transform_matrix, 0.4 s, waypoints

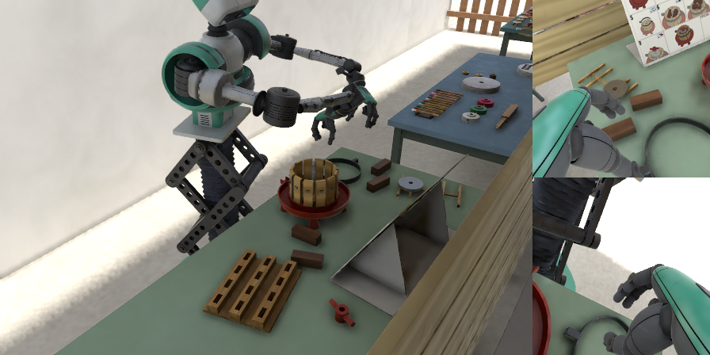R 366 76 947, -1 4 -100, -89 46 3, 39, tips 15 20 125, 23 74 126, 6 74 125, -10 40 66, -21 39 60. L 461 259 946, -15 -35 -92, -89 45 -3, 83, tips 15 4 124, 24 -92 125, 6 -96 125, -10 -40 67, -22 -39 60. Base. Camera 680 -1398 1695, -29 80 -52, 95 32 -3
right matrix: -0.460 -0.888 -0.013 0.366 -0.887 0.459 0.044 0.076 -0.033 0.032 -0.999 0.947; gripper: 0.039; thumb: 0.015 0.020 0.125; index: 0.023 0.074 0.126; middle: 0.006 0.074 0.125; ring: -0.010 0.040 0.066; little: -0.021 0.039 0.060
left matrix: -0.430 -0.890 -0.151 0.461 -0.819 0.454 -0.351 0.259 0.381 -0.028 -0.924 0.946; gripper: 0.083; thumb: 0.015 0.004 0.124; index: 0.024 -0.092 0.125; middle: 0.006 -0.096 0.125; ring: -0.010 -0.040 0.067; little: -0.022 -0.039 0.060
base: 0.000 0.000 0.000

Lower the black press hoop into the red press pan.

right matrix: -0.460 -0.888 -0.012 0.368 -0.887 0.459 0.044 0.076 -0.034 0.031 -0.999 0.861; gripper: 0.041; thumb: 0.015 0.019 0.125; index: 0.023 0.075 0.126; middle: 0.006 0.075 0.125; ring: -0.010 0.041 0.066
left matrix: -0.430 -0.891 -0.149 0.459 -0.819 0.454 -0.351 0.260 0.380 -0.029 -0.924 0.861; gripper: 0.054; thumb: 0.015 -0.009 0.124; index: 0.024 -0.076 0.125; middle: 0.006 -0.076 0.125; little: -0.021 -0.039 0.060
